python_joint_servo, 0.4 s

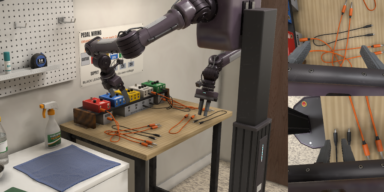R joints 0 52 -59 114 -39 -39 16, 212 -110 54, 0 31 -95, 100 -1 0, 23. L joints 40 56 -51 83 -80 4 3, 444 266 184, -10 -46 -88, -98 21 0, 110. Torso joints 914. Base. Camera -833 1639 741, 61 -74 -28, -77 -64 1
right.servo_j([0.005, 0.913, -1.027, 1.983, -0.681, -0.686, 0.284])
right.gripper.move(0.023)
left.servo_j([0.702, 0.983, -0.889, 1.447, -1.388, 0.066, 0.055])
left.gripper.move(0.110)
torso.move(0.914)
base.move(0.000, 0.000, 0.000)

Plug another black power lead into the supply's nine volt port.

right.servo_j([-0.013, 0.847, -1.064, 1.855, -0.563, -0.655, 0.190])
left.servo_j([0.702, 0.982, -0.890, 1.446, -1.388, 0.066, 0.055])
